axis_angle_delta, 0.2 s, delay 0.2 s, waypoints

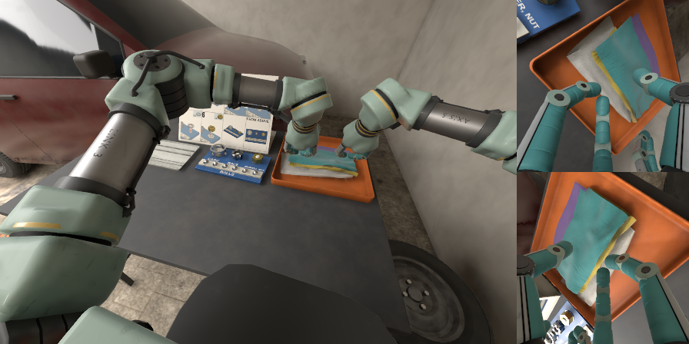R 657 -93 124, 50 3 -86, -86 -5 -50, 32, tips 0 -49 146, 10 6 147, -10 6 146. L 621 54 127, 50 3 -86, 86 4 50, 32, tips 0 49 147, 10 -5 147, -10 -6 146. Base. Head 18 42. Camera 106 26 483, 70 23 -67, 31 -95 0

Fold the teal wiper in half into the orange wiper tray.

right position: -0.4 -0.3 0.2; rotation: -0.48 -0.86 -0.20 0.1; gripper: 6.1; thumb: 0.0 0.6 0.0; index: 2.7 1.5 -0.1; middle: -2.8 1.5 0.0
left position: -0.5 0.3 0.2; gripper: 6.1; thumb: 0.0 -0.5 0.0; index: 2.7 -1.6 0.0; middle: -2.7 -1.6 0.0
base: 0.0 0.1 0.0
head: -0.2 0.1
